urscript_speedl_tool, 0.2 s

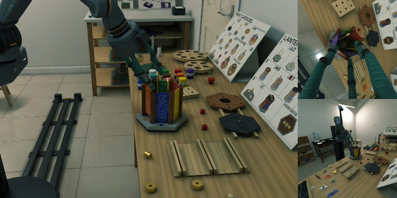R 10 366 920, 46 85 24, 75 -52 40, 63. Base. Camera 1360, 0 43 90, 100 0 0

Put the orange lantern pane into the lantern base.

speedl(in_tool([-0.001, -0.002, 0.007, 0.00, 0.00, 0.00]), a=5)
rq_move(142)
set_base([0.000, 0.000, 0.00])
